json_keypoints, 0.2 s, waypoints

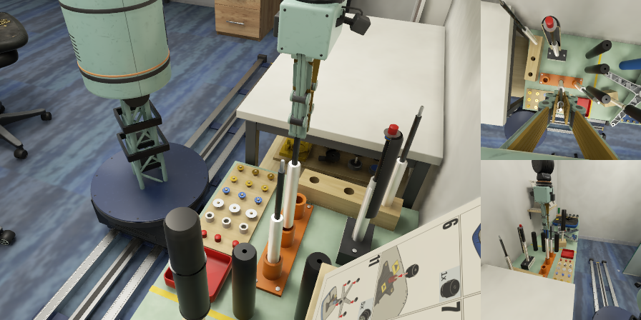R 172 -728 381, 0 0 -100, -78 -63 0, 12. Base. Camera -213 -1197 799, 36 67 -65, 88 -48 0
{"arm": {"points": [172.2, -728.6, 500.6, 184.9, -718.4, 380.6, 160.0, -738.5, 380.6]}, "base": [0.0, 0.0, 0.000]}

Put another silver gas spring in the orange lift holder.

{"arm": {"points": [172.6, -729.1, 486.5, 180.8, -722.4, 366.6, 165.0, -735.2, 366.5]}, "base": [0.1, 0.1, 0.000]}
